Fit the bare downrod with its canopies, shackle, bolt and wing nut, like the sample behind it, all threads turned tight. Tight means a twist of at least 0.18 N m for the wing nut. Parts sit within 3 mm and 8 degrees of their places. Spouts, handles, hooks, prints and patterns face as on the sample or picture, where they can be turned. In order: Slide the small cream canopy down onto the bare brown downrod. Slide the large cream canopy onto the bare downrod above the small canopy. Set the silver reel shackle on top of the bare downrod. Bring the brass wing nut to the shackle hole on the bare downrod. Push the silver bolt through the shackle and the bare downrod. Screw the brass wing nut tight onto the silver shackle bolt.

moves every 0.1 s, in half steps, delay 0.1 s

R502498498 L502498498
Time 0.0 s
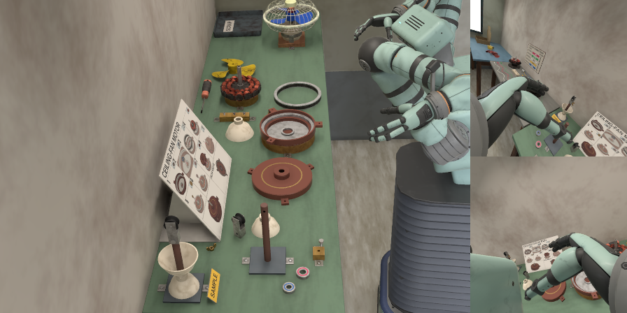C537 R584705652462538416408490537081t513490603i518589604m503590605e666701739 L565695529417540539542499591081t513510603i518411604m503411605e575686593

B500503501
B500510503
B501520505
B501530508
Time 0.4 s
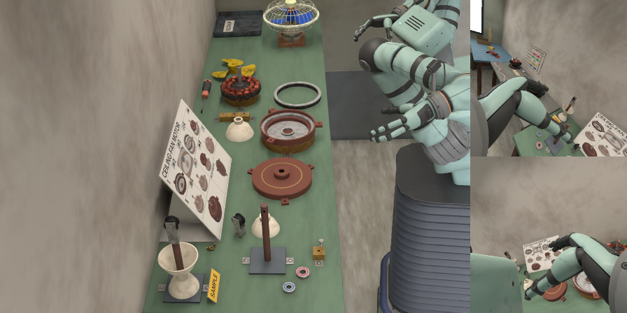C537 R583705649463537415407490536081t513490603i518589604m503590605e664701735 L565695525417540538541499591081t513510603i518411604m503411605e574686588

B501539511
R500496490 B501547513
B501553515
B501559517
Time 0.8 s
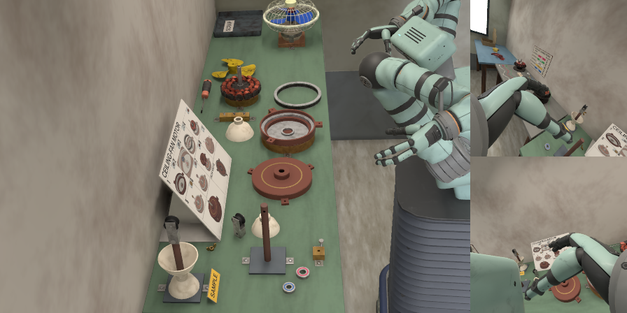C537 R578705625466538414406490533081t513490603i518589604m503590605e655701715 L564695501415540535538499593081t513510603i518411604m503411605e572686565

B501563518
B501566518
B502567519
B502567519
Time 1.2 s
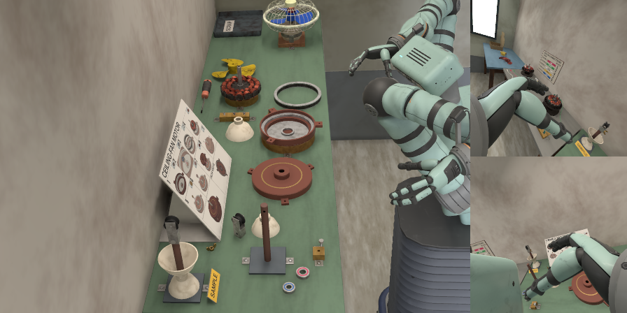C537 R572705592471538412404490528081t513490603i518589604m503590605e644701687 L566695467413540530533499595081t513510603i518411604m503411605e569686532

B501565518
B501561517
B501556516
B501550514
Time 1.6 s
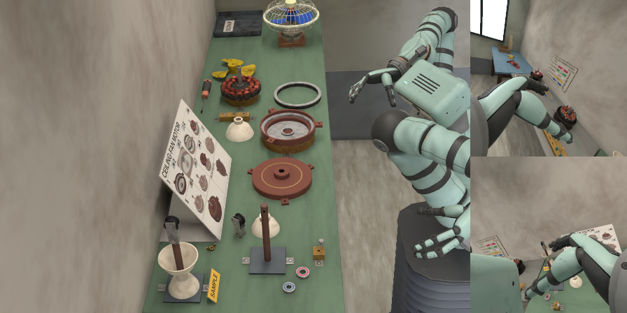C537 R568705560476538411403490522081t513490603i518589604m503590605e635701660 L569696435412540526527499596081t513510603i518411604m503411605e569686501

B501542512
B501534510
B501525507
B501515504
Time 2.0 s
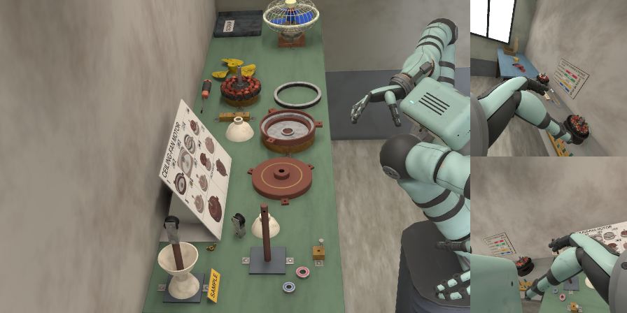C537 R567705542478538410402490519081t513490603i518589604m503590605e631701644 L571696417411540523525498597081t513510603i518411604m503411605e569686484

hold
hold
hold
hold
